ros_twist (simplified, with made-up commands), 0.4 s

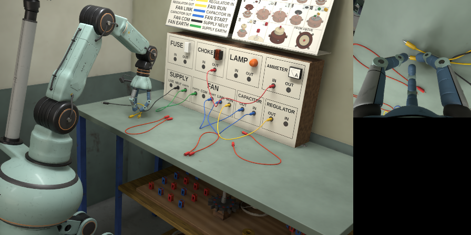R 412 86 46, -19 -3 -98, 96 20 -19, 19, tips 0 -18 147, 15 9 146, -15 9 146. Base. Camera -693 -1259 630, 67 66 -34, 72 -69 7

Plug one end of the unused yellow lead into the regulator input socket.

twist: {linear: {x: -0.025, y: 0.017, z: -0.020}, angular: {x: 0.00, y: 0.00, z: 0.00}}
gripper: {position: 0.020}
thumb: {thumb_x: 0.000, thumb_y: 0.000, thumb_z: 0.000}
index: {index_x: 0.000, index_y: 0.000, index_z: 0.000}
middle: {middle_x: 0.000, middle_y: 0.000, middle_z: 0.000}
cmd_vel: {linear: {x: 0.000, y: 0.000}, angular: {z: 0.000}}
